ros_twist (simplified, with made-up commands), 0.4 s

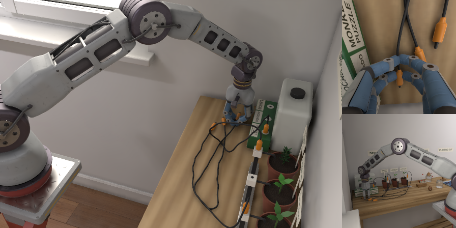R 765 -509 12, -1 0 -100, 7 100 -1, 0, tips 18 -3 144, 18 6 145, -18 12 144, -18 -11 144. Base. Camera -199 -598 809, 73 25 -63, 33 -95 0

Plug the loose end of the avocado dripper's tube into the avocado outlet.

twist: {linear: {x: 0.002, y: 0.004, z: 0.071}, angular: {x: -0.11, y: 0.08, z: 0.11}}
gripper: {position: 0.000}
thumb: {thumb_x: 0.000, thumb_y: 0.000, thumb_z: 0.000}
index: {index_x: 0.000, index_y: 0.000, index_z: 0.000}
middle: {middle_x: 0.000, middle_y: 0.000, middle_z: 0.000}
ring: {ring_x: 0.000, ring_y: 0.000, ring_z: 0.000}
cmd_vel: {linear: {x: 0.000, y: 0.000}, angular: {z: 0.000}}
